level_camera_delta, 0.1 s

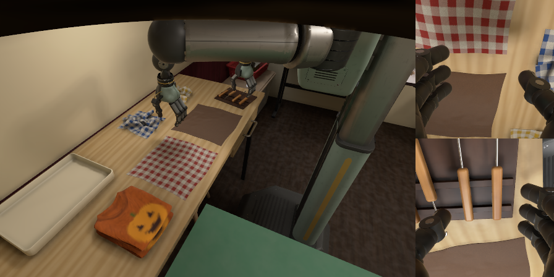R 185 590 1108, 0 100 0, 81 0 -58, 75, tips 0 -47 145, 23 46 147, 0 46 147, -23 46 147. L -150 531 772, -1 100 0, -90 -1 43, 74, tips 0 47 145, 23 -45 147, 0 -45 147, -23 -45 147. Base. Camera 1446, 0 64 77, 100 -1 0

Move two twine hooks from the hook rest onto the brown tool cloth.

R500506500500500500501t500500500i500500500m500500500r500500500 L500500500500500500501t500500500i500500500m500500500r500500500 B500500500
